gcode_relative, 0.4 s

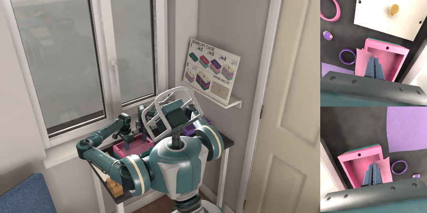R 477 -64 100, 0 1 -100, -100 -9 0, 2. L 465 62 99, 0 1 -100, 100 9 0, 2. Base. Camera -842 596 1240, 73 -44 -52, -52 -85 -2

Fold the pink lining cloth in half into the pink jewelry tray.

T1 G91 G1 X8.7 Y0.7 Z-5.3 A0.0 B0.0 C0.0 S0.0
T2 G91 G1 X8.0 Y1.3 Z-5.7 A0.0 B0.0 C0.0 S0.0
